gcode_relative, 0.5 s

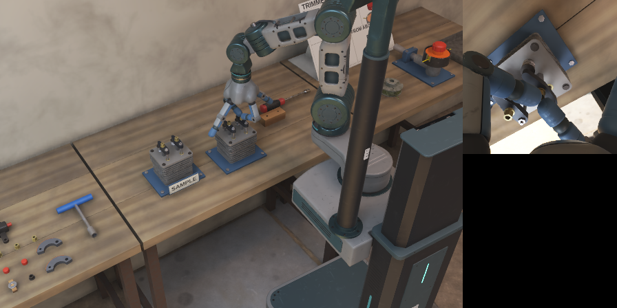R 431 197 954, 0 0 -100, -98 -22 0, 2, tips 0 -11 128, 123 0 138, 0 10 128, -123 0 139. Base. Camera -764 876 2018, 66 -35 -66, -49 -87 -2

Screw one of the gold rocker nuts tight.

G91 G1 X0.0 Y0.0 Z0.0 A0.0 B0.1 C-17.1 S0.0
M100 (thumb) 0.0 1.7 -2.0
M100 (index) -10.4 0.0 8.2
M100 (middle) 0.0 -1.9 -4.3
M100 (ring) 11.3 0.0 8.7
